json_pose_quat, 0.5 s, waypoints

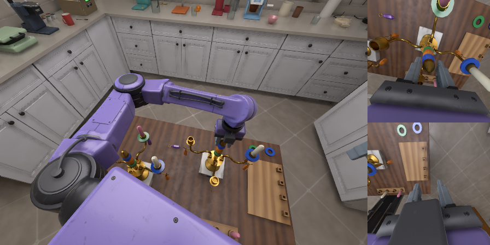R 520 -361 406, 0 0 -100, 39 -92 0, 41. L 425 22 299, 1 0 -100, 31 -95 1, 38. Base. Head 29 54. Camera 114 35 810, 51 28 -81, 48 -88 0
{"right": {"position": [0.520, -0.361, 0.406], "rotation": [0.000, -0.980, -0.200, -0.001], "gripper": 0.041}, "left": {"position": [0.425, 0.022, 0.299], "rotation": [0.002, 0.987, 0.159, 0.003], "gripper": 0.038}, "base": [0.000, 0.000, 0.000], "head": [0.498, 0.948]}

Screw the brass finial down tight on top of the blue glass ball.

{"right": {"position": [0.519, -0.360, 0.408]}, "left": {"position": [0.424, 0.022, 0.299], "rotation": [0.002, 0.951, 0.309, 0.003], "gripper": 0.001}, "head": [0.497, 0.948]}
